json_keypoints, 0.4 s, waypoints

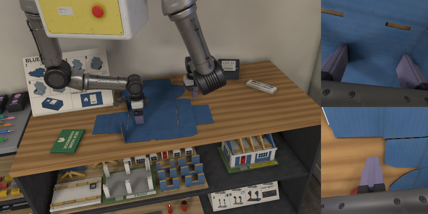R 365 -235 42, 0 0 -100, -45 89 0, 0. L 186 -3 15, 0 0 -100, 94 34 0, 88. Base. Camera -807 -489 824, 77 29 -58, 29 -95 -9
{"right": {"points": [365.3, -235.3, 162.3, 369.6, -243.7, 42.3, 360.6, -225.9, 42.4]}, "left": {"points": [186.3, -3.3, 134.9, 236.8, 15.0, 14.8, 135.6, -21.7, 14.9]}, "base": [0.0, 0.0, 0.000]}

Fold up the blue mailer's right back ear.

{"right": {"points": [361.5, -236.3, 138.3, 365.9, -245.0, 18.3, 356.7, -226.9, 18.4]}, "left": {"points": [186.6, -3.0, 128.9, 237.0, 15.1, 8.7, 135.5, -21.7, 9.2]}, "base": [-0.1, 0.3, 0.000]}
